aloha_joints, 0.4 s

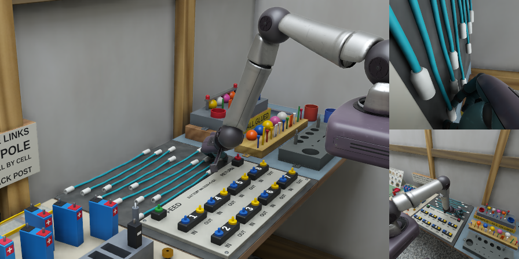R joints 16 83 11 83 41 -52 -81, 609 -191 13, 0 -73 -69, 100 0 0, 12, tips 15 27 124, 15 65 125, 6 44 74, -10 40 66, -21 39 60. Torso joints 892. Base. Camera -197 1218 714, 51 -79 -35, -83 -55 3
[0.274, 1.451, 0.198, 1.447, 0.711, -0.904, -1.418, 0.13, 0.015, 0.027, 0.124, 0.015, 0.065, 0.125, 0.006, 0.044, 0.074, -0.010, 0.040, 0.066, -0.021, 0.039, 0.060, 0.892, 0.000, 0.000, 0.000]

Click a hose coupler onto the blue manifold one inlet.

[0.273, 1.454, 0.198, 1.447, 0.711, -0.906, -1.417, 0.13, 0.015, 0.028, 0.124, 0.015, 0.066, 0.125, 0.006, 0.044, 0.073, -0.010, 0.040, 0.065, -0.021, 0.039, 0.060, 0.892, 0.000, 0.000, 0.000]
